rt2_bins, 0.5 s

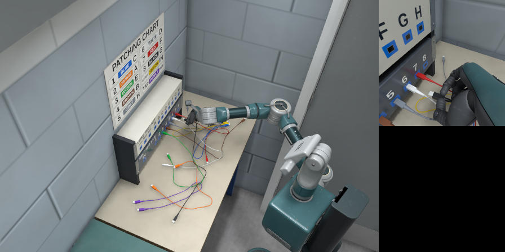R 707 -106 124, 45 29 -84, 49 -87 -4, 0, tips 18 36 106, 18 56 108, 6 45 63, -10 43 56, -22 42 51. Base. Camera -102 791 1345, 46 -52 -72, -72 -69 4

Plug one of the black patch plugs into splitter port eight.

0 169 92 116 129 130 100 255 128 131 126 129 126 126 128 128 128 128 128 128 128 128 128 128 128 128
